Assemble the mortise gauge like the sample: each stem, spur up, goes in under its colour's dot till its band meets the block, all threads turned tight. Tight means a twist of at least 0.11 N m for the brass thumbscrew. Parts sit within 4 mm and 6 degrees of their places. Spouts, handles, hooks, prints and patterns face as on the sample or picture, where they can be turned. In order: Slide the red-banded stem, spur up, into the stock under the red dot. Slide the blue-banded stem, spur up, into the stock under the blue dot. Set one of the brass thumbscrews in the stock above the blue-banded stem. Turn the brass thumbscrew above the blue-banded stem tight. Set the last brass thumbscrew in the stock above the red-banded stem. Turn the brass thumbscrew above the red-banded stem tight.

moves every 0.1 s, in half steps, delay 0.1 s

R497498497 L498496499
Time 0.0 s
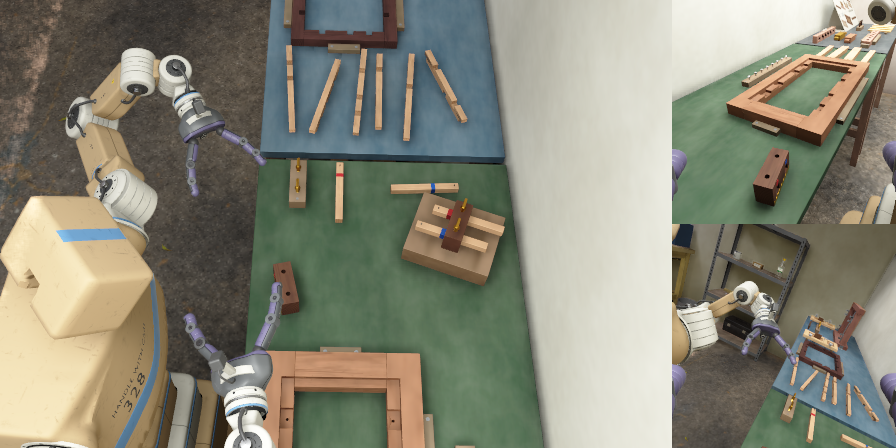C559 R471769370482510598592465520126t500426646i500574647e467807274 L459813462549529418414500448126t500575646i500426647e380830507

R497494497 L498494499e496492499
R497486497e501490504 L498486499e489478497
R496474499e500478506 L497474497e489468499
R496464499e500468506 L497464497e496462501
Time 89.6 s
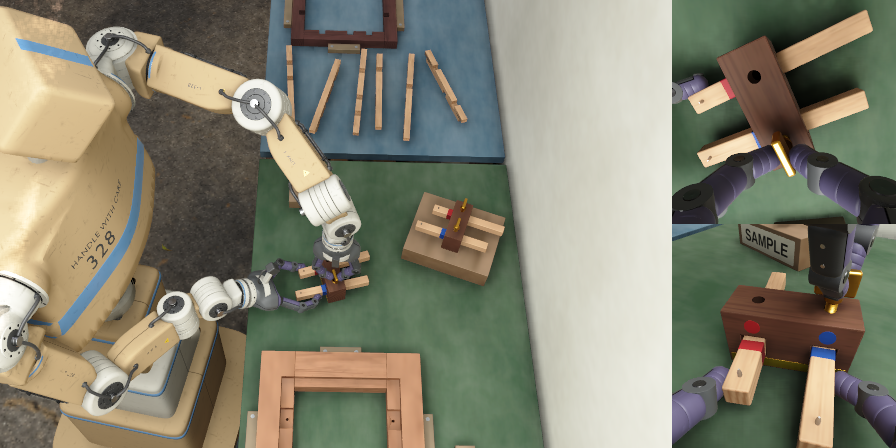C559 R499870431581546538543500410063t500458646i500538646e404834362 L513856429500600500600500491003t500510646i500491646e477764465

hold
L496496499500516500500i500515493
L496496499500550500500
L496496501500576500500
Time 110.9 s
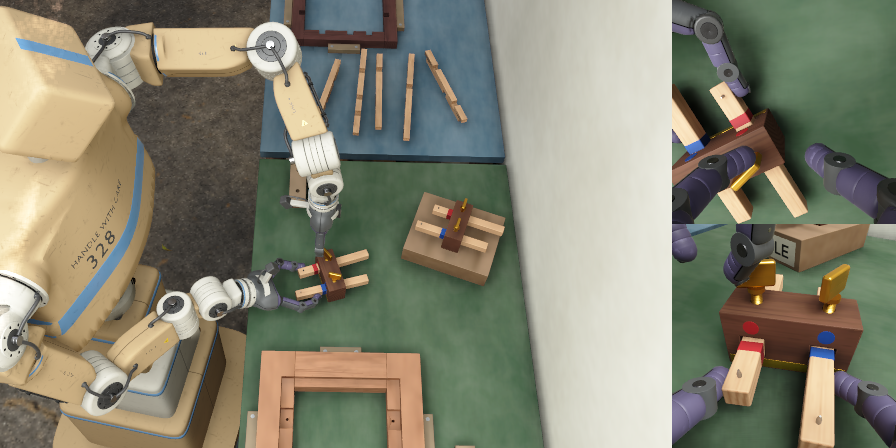C559 R499870431581545538543500410063t500458646i500538647e403834362 L506854450500600499513501599032t500522646i500474647e482757491

Li500506499
Li500506499
L503496503i500506499
L516496510i500505498
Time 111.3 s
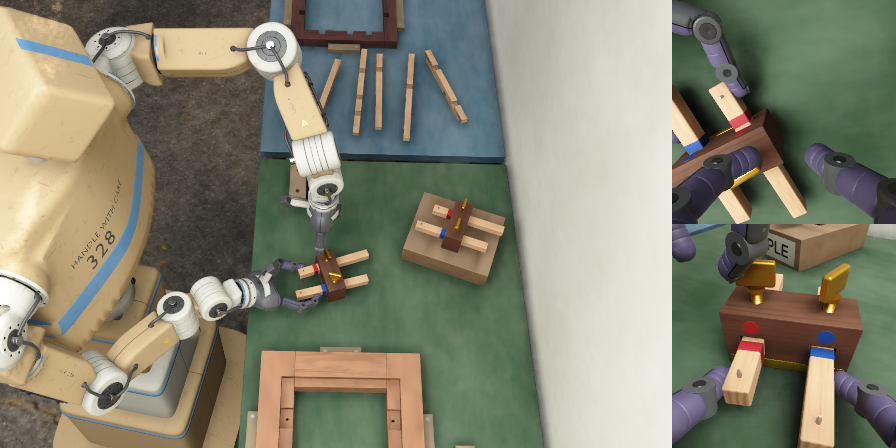C559 R499870431581545538543500410063t500458646i500538647e404834362 L506854450500600500513500599029t500522646i500477647e482757491

L526496509i500505498
L530498501
L526498488
L518498476i500499501
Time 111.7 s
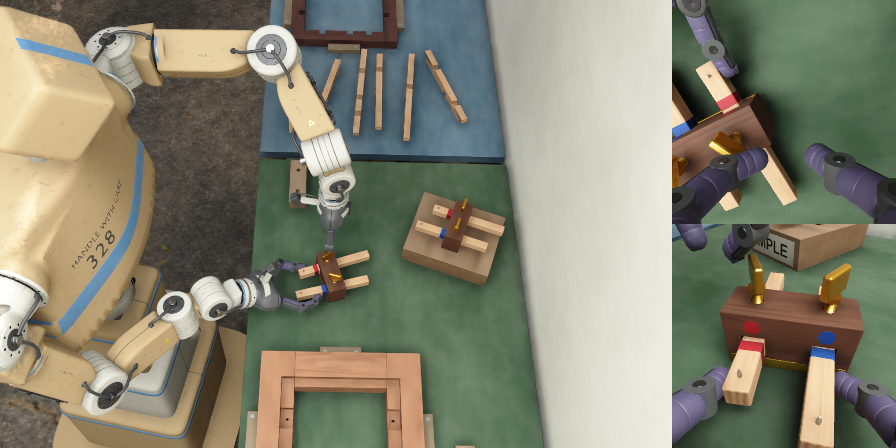C559 R499870431581545538542500409063t500458646i500538647e403834362 L513854451500600500513500599022t500522646i500483645e482758488

L507498469i500497501
L494498466i500495502
L483498470i500494502
L470498478i500493502
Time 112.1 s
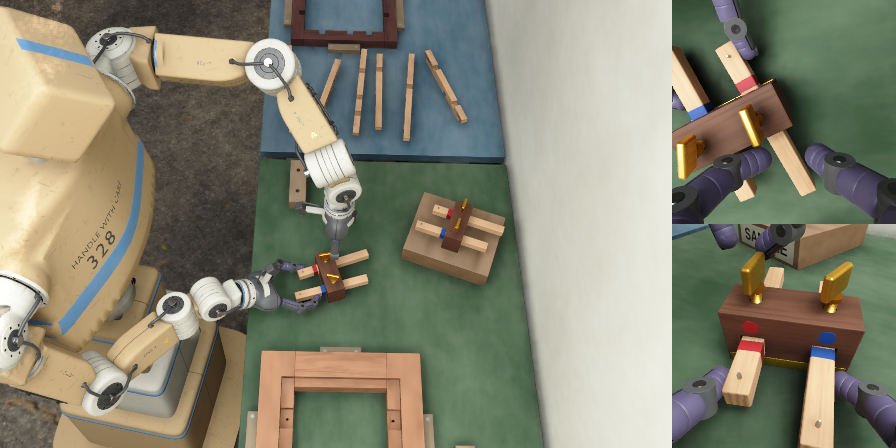C559 R499870431581545538543500410063t500458646i500538647e403834362 L513854444500600500513500599025t500522646i500481646e482759482

L472494490i500495501
L482484497i500498500
L493480498500486500500i500501500
L497482497500462500500i500501500
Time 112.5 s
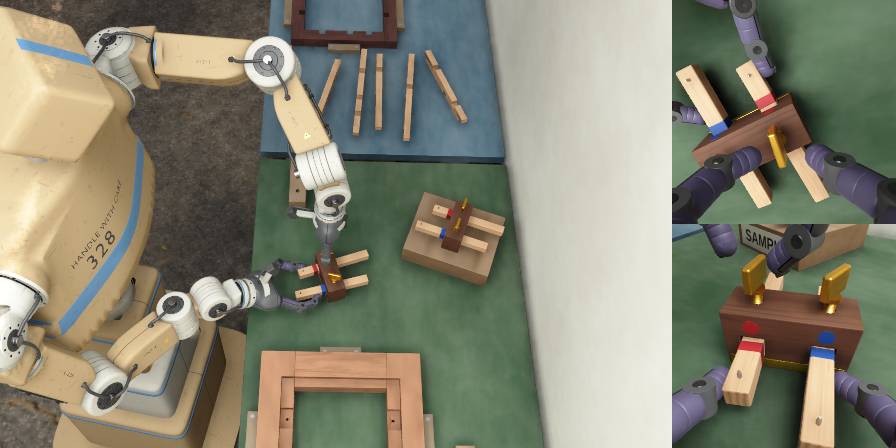C559 R499870431581545538543500410063t500458646i500538647e403834362 L509852443500600500509500600028t500522646i500478647e482757483

L496488495500444500500
L496496495502436499500
L496506495500444500500
L496518495500464500500
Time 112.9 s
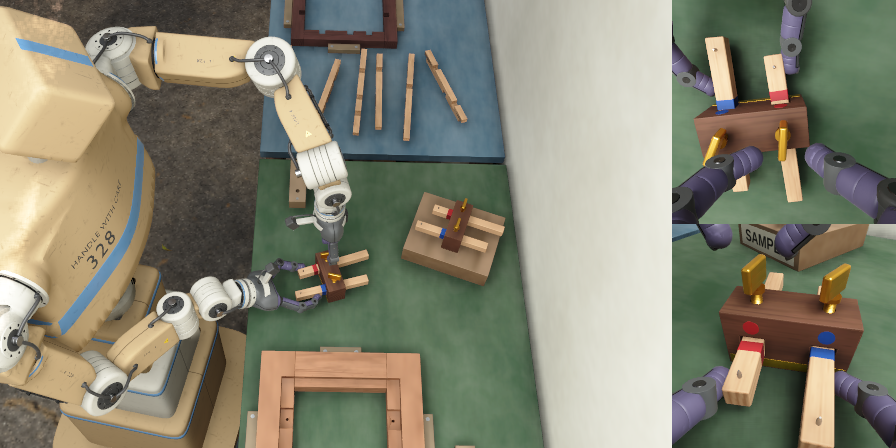C559 R499870431581545538543500410063t500458646i500538647e403834362 L509852442500600500468500595028t500522646i500478647e482760483

L498520499500484500500
hold
hold
hold
